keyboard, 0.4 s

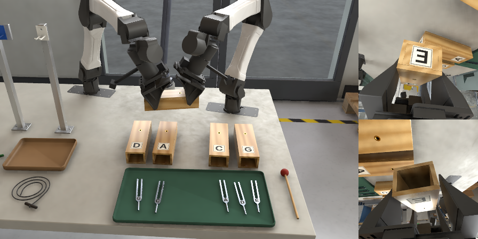R -89 576 1037, 46 89 4, -11 2 99, 75. L 31 569 1048, -53 84 -7, 10 -2 -100, 60. Camera 1495, 0 53 85, 100 0 0

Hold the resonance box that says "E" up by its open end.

R> f1 x25 L> w1 x10
